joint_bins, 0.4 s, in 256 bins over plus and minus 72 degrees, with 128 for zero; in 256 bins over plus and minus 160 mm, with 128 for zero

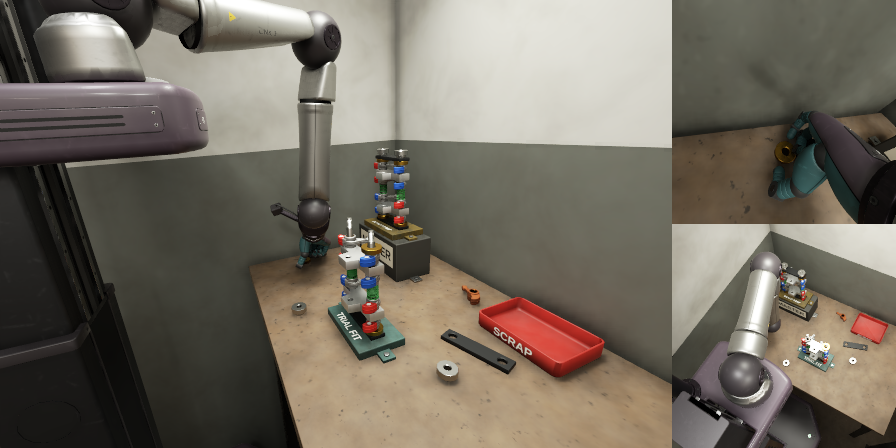R joints -22 90 4 93 -50 -41 22, 354 293 -2, -27 21 -94, 58 82 1, 30, tips 17 16 107, 16 78 108, 7 44 74, -10 40 66, -22 39 59. Torso joints 902. Base. Camera 165 -512 372, 33 89 -30, 93 -36 -6

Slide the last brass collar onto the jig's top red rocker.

128 128 128 128 128 128 128 25 129 139 128 129 115 128 128 128 128 128 128 128 128 128 128 128 128 128 128
